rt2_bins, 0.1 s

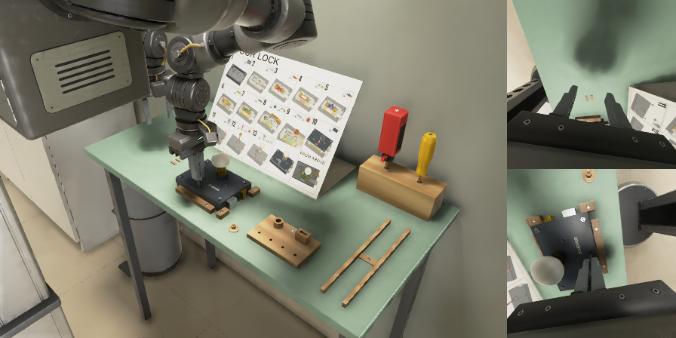R 343 10 70, 0 -3 -100, -100 -1 0, 2. L 414 245 112, 0 -1 -100, 94 -33 0, 51. Base. Camera -173 -649 659, 60 56 -57, 68 -74 0

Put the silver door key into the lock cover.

0 128 128 128 128 128 128 224 128 128 128 128 128 128 136 128 128 128
